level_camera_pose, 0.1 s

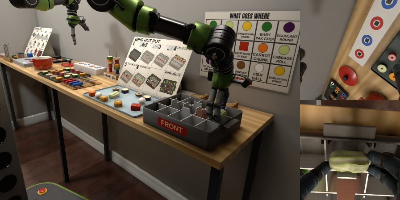R 227 286 669, 0 100 0, -57 0 -82, 54, tips 0 -37 145, 12 34 147, -12 34 146. L -461 117 1549, 17 84 52, -36 54 -76, 126, tips 0 75 145, 12 -74 147, -12 -74 147. Base. Camera 369, 0 35 94, 100 -1 0
R557572417500600500443500418054t500500500i500500500m500500500 L385529637517584552464554424126t500500500i500500500m500500500 B500500500

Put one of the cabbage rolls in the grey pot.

R557573417500600500443500418053t500499500i500501500m500501500
